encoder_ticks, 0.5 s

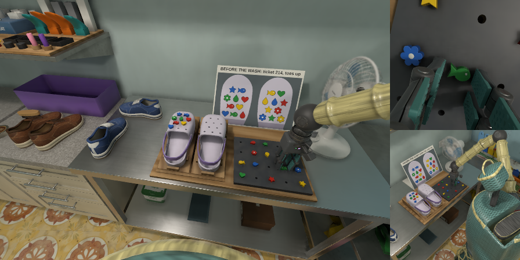R joints 132 23 31 115 -60 -44 40, 662 -131 47, 0 0 -100, -31 95 0, 35. Torso joints 659. Base. Camera 127 32 614, 68 29 -67, 39 -92 0
3553,2311,2397,3356,1367,1544,2498,35,659,0,0,2048

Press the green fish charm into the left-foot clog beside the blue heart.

3553,2311,2397,3356,1368,1544,2497,20,659,0,0,2048
